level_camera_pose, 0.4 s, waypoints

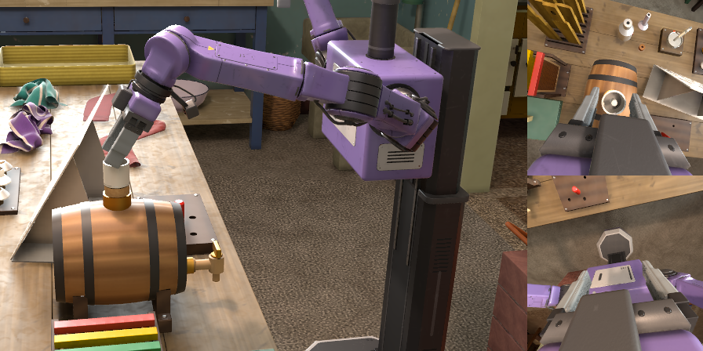R 48 374 1976, 0 100 0, -22 0 97, 94. L -243 559 1450, -49 86 -11, -22 -1 98, 56. Camera 874, 2 38 93, 100 -4 0
R512593744500600500478500597094 L439640613451586489478499598056

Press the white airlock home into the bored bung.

L439638613451587490478499598026
